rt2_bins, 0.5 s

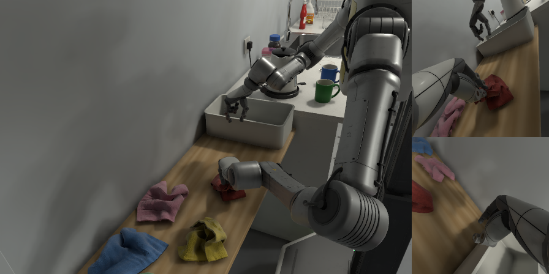R 500 -80 163, 0 0 -100, 94 35 0, 17, tips 15 28 134, 16 75 136, 7 47 80, -11 44 71. L 421 220 94, 20 -25 -95, -58 75 -32, 0, tips 17 -43 134, 27 -55 136, 5 -54 135, -11 -52 132. Camera 139 1014 818, 35 -77 -54, -92 -38 -6

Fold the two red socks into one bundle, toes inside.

0 128 128 128 128 128 128 212 128 128 128 128 128 128 128 128 128 128 128 128 113 135 122 125 127 121 255 128 128 128 128 128 128 128 128 128 128 128 128
